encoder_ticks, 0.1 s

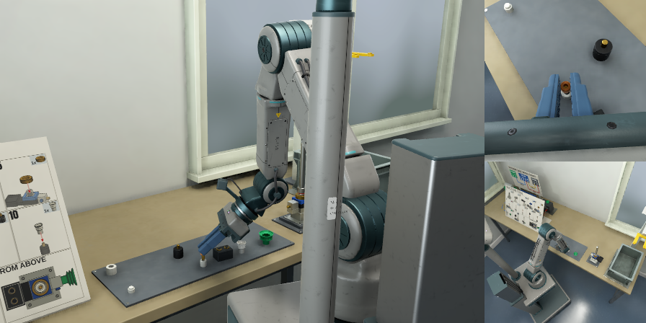R joints -14 34 -9 135 97 49 16, 431 199 50, 12 72 -68, 99 -17 0, 12. Torso joints 499. Base. Camera -665 463 610, 91 -30 -29, -31 -95 1
1885,2433,1948,3589,3149,2611,2227,12,499,0,0,2048

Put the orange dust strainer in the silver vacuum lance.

1889,2373,1936,3598,3099,2599,2305,8,499,0,0,2048
